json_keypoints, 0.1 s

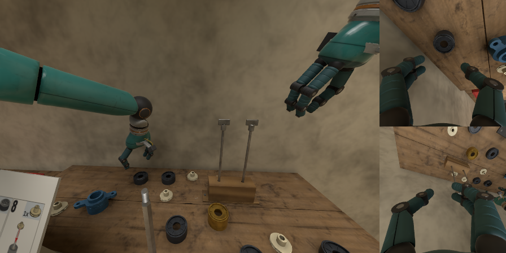R 498 -241 335, 36 14 -92, -37 93 0, 34, tips 0 -26 145, 12 25 147, -12 25 147. L 640 236 98, 25 26 -93, -83 56 -6, 70, tips 0 45 145, 12 -43 147, -12 -43 147. Base. Head 3 17. Camera 201 4 374, 96 5 -29, 5 -100 0
{"right": {"points": [455.6, -258.2, 445.5, 508.4, -266.4, 334.6, 488.2, -215.9, 334.6], "thumb": [0.0, -26.4, 145.4], "index": [11.5, 25.3, 146.9], "middle": [-11.5, 25.1, 146.6]}, "left": {"points": [610.0, 204.5, 210.3, 602.6, 261.1, 95.5, 677.0, 210.6, 101.2], "thumb": [0.0, 44.6, 145.1], "index": [11.5, -42.7, 146.7], "middle": [-11.5, -42.7, 146.7]}, "base": [0.0, 0.0, 0.000], "head": [0.048, 0.290]}

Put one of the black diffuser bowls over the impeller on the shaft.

{"right": {"points": [455.5, -258.3, 445.2, 508.4, -266.6, 334.3, 487.9, -215.6, 334.3], "thumb": [0.0, -26.4, 145.5], "index": [11.5, 25.6, 147.1], "middle": [-11.5, 25.6, 146.8]}, "left": {"points": [615.3, 204.9, 186.7, 604.6, 261.9, 71.8, 684.4, 213.7, 78.4], "thumb": [0.0, 45.7, 145.0], "index": [11.5, -44.4, 146.7], "middle": [-11.5, -44.4, 146.7]}, "base": [-0.1, 0.1, 0.000], "head": [0.050, 0.290]}
